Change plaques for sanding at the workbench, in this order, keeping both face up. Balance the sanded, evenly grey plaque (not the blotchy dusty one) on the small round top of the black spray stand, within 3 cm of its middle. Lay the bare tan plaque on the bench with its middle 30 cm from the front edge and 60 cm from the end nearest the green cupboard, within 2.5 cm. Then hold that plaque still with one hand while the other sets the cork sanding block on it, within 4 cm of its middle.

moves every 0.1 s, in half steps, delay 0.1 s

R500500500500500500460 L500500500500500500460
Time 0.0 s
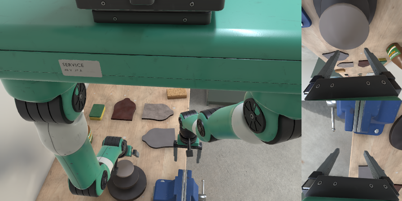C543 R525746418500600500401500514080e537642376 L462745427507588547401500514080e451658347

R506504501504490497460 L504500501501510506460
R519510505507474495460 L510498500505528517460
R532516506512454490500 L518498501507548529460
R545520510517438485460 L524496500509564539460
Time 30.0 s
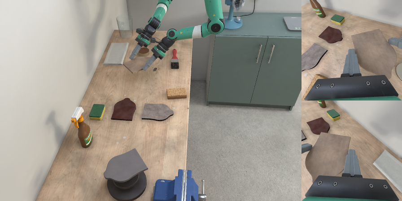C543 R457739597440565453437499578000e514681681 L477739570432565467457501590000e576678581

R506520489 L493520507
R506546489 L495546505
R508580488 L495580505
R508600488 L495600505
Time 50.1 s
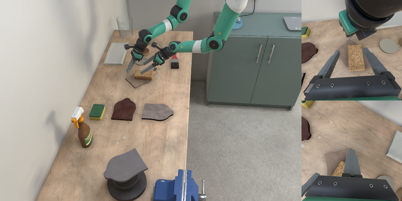C543 R451753587445582483470500596000e537685627 L476744583424564513517500599080e575685549

R496460511489500539500
R497472507493500526500
R498484502495500515500 L500496498500500500500
L500498498
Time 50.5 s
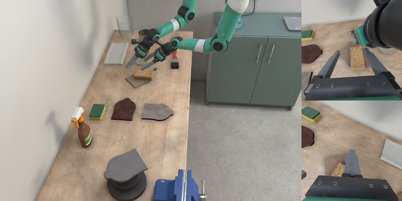C543 R450748589432570479471500596000e544686630 L476740582424564513517500598080e577686549

hold
hold
hold
hold
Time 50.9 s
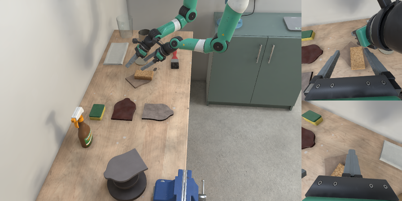C543 R450747589430568478471500596000e545686631 L476739582424564513517500598080e577686548

hold
hold
hold
hold
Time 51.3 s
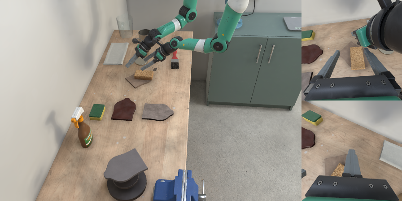C543 R451747589430567478471500596000e545686631 L476739582424564513517500598080e577686548

hold
hold
hold
hold
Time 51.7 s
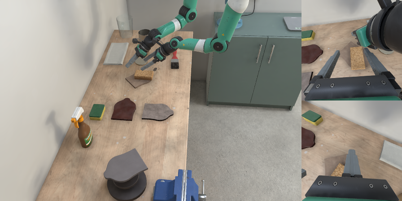C543 R451747589430567478471500596000e545686631 L476739582424564513517500598080e577686548

done
